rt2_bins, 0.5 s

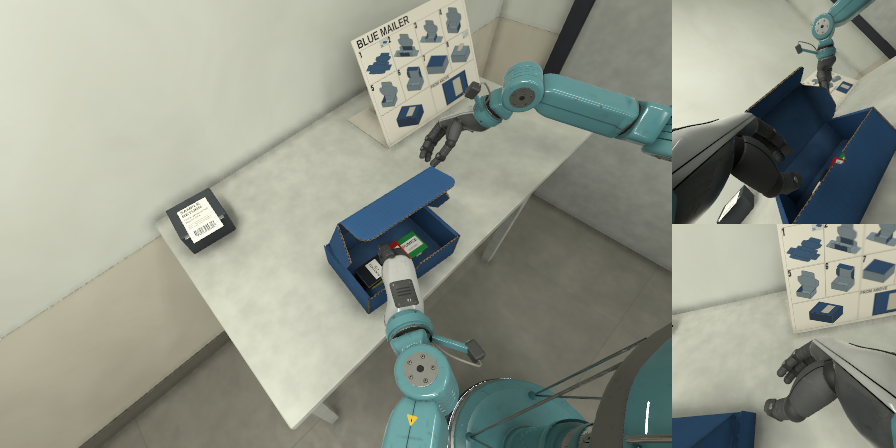R 621 -220 126, 10 70 -70, 75 -52 -41, 36, tips 15 22 125, 21 73 126, 5 72 126. L 510 71 132, 47 -35 -81, -64 50 -59, 26, tips 15 -26 124, 21 -67 125, 4 -68 125. Base. Camera 366 300 675, 45 -36 -82, -73 -68 -10

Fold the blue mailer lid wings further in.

0 53 152 149 127 69 60 180 128 132 127 128 125 128 128 125 128 113 149 140 76 147 180 178 128 130 128 128 126 128 128 127 128 128 128 128
